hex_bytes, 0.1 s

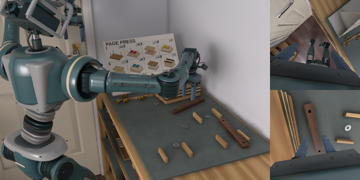R 235 637 1259, 0 100 0, 60 0 -80, 46. L -340 398 1511, 0 100 0, 84 0 -54, 110. Base. Camera 708, -2 43 90, 100 4 0

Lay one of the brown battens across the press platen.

80080285E800800800954800800800800800800000800800800
